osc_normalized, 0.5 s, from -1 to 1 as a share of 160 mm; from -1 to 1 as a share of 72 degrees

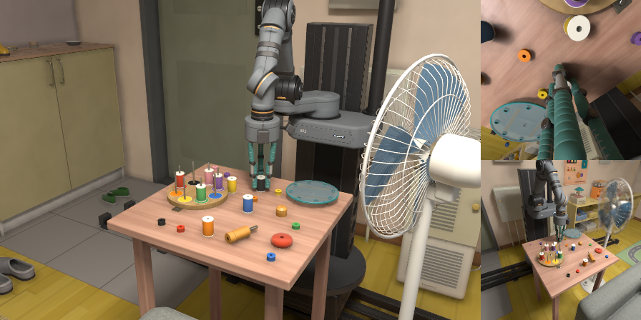R 485 -27 29, 0 0 -100, 0 -100 0, 29. Base. Camera 1534 492 550, -81 -46 -36, -49 87 0

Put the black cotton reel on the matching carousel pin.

[0.000, 0.000, 0.006, 0.000, 0.000, 0.000, 0.66, 0.000, 0.000, 0.000]
